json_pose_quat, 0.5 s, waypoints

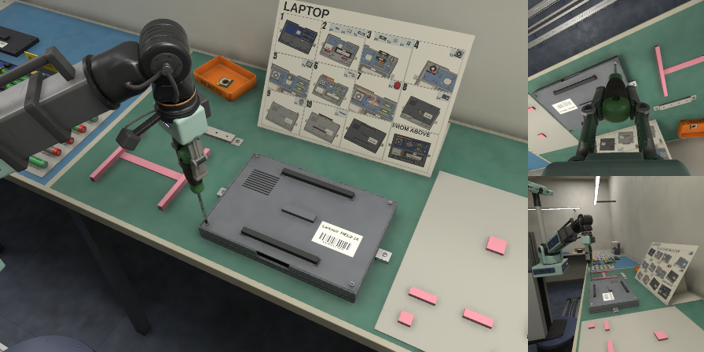R 396 -429 201, 0 0 -100, 36 93 0, 31. Base. Camera -59 -847 820, 58 35 -74, 46 -88 -6
{"arm": {"position": [0.396, -0.429, 0.201], "rotation": [0.002, 0.184, 0.983, -0.001], "gripper": 0.031}, "base": [0.000, 0.000, 0.000]}

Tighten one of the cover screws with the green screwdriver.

{"arm": {"position": [0.396, -0.433, 0.199], "rotation": [0.002, 0.778, 0.628, -0.001], "gripper": 0.022}}
